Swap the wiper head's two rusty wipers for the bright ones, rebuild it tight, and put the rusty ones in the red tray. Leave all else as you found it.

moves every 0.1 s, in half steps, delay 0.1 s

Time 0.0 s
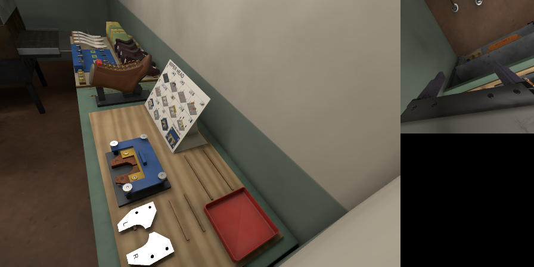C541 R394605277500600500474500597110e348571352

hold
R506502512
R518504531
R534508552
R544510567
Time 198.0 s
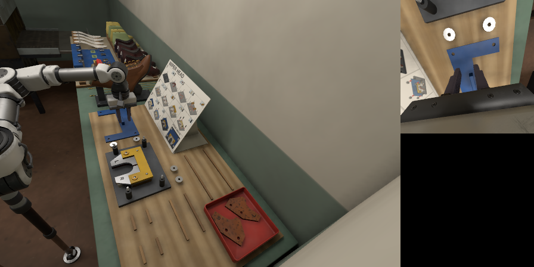C541 R430640420500600499413499451029e343596398

R464528566
R473528548
R485520528
R494508510500498500500
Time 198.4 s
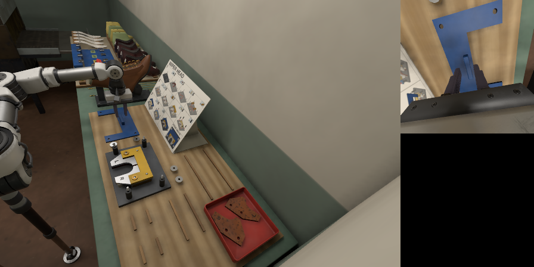C541 R421645435500600499413500451029e340600397

hold
hold
hold
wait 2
R499498498
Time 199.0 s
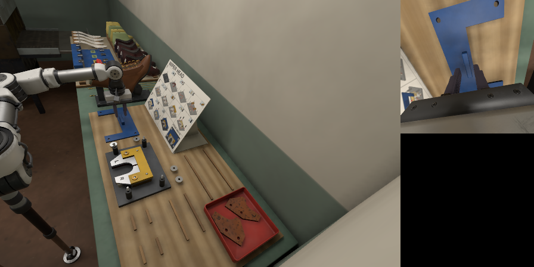C541 R420646438500600499413500450029e340601397

hold
hold
hold
R500518500502500499500
R500536500504500498500
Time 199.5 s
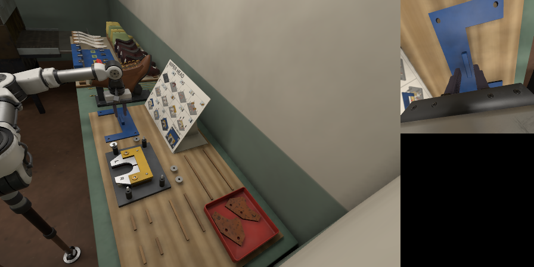C541 R420646437500600499413500450029e340600397

R500544500
R501536502
R500522500
hold
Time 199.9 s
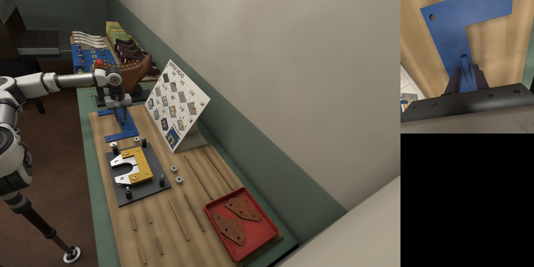C541 R420654438501600501413501450029e339604397

hold
R500498500500500500470
hold
hold
hold
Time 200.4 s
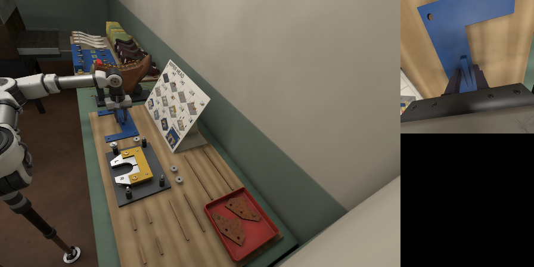C541 R420655437501600501413501450029e339605396

hold
hold
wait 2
R502478499
R502452499
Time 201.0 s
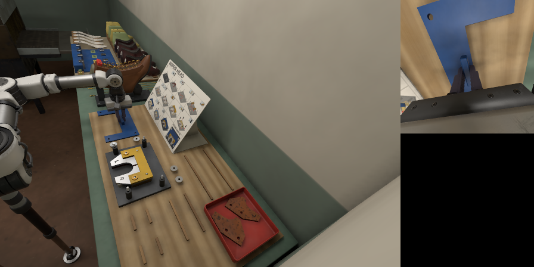C541 R420654437501600501413501450013e339605397

R508426489
R514416475
R531422450
R544436428
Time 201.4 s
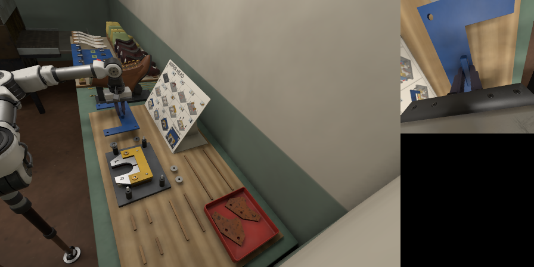C541 R422640434501600501413501450013e340598396

R555458411500502500500
R556476404
R558488403
R560490402
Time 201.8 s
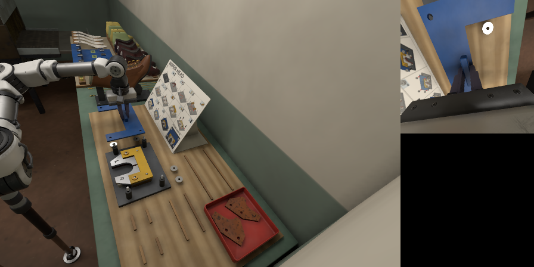C541 R431633418500600501413501451013e345592397

R561492401
R559492400498502501500
R559492400
R560492402
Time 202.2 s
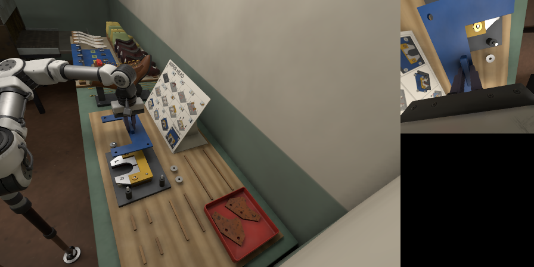C541 R445632396500600501413500451013e354587400

R559494404
R554498409
R548502419
R539508432
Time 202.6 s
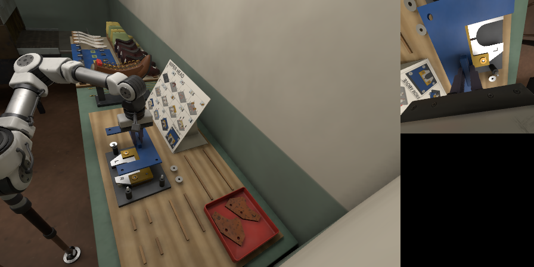C541 R456632377499600501413500451013e369582403

R531518450e546490501
R521524467e532496501
R510516484e519502502
Re503500501
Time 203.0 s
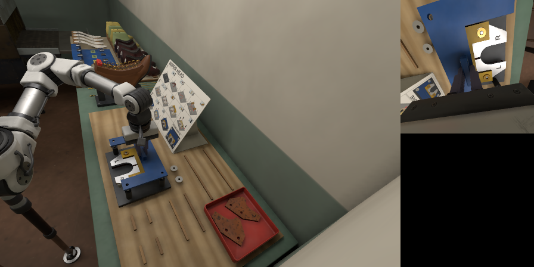C541 R462636367499600501413500451013e379580403

R500498500
hold
hold
R500498500498502501500
hold
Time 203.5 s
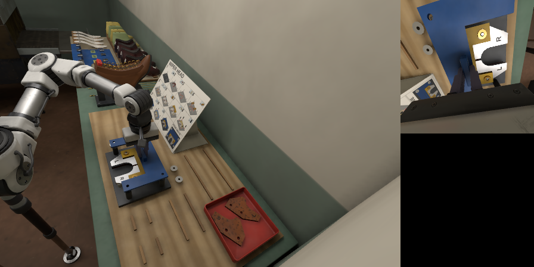C541 R462636367500600500413500451013e380580403

R498502501
R498506501
R499510498
R499510498
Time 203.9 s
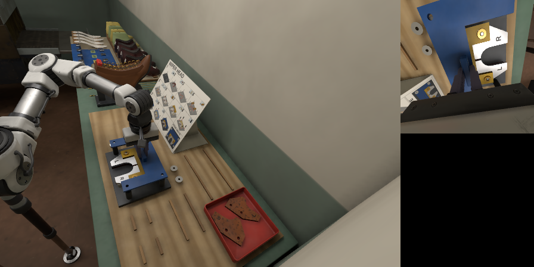C541 R462637367499600500412499452013e380581404

R500508500
R500508500
R500508500
R500508500
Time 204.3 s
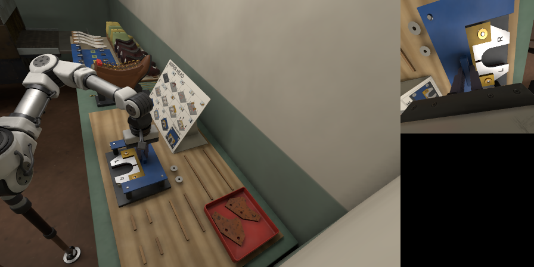C541 R462639367499600500412499452013e380582404

R500508500
R500508500
hold
hold
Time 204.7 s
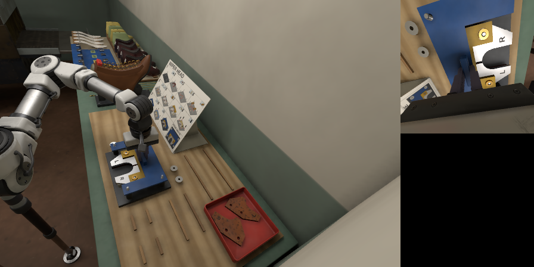C541 R462642367499600500412499452013e380583404

R500498500498500501500
hold
R499502498500500500514
hold
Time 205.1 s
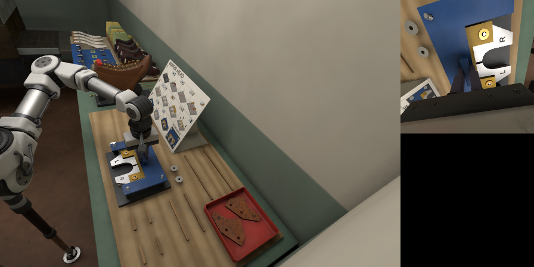C541 R462642367499600500412499452013e380583404

hold
R500500500498500501500
hold
hold
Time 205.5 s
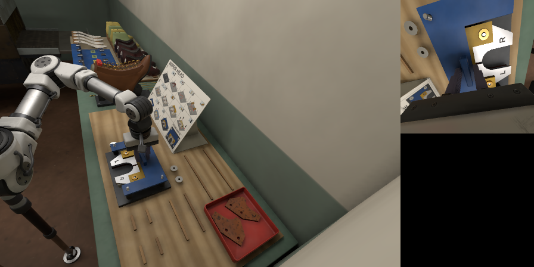C541 R462642367499600500412499452027e380583404

R500496500500498500500
R500480500500490500500
R496460502500480500516e495490496
R487446509500468500500e480484492
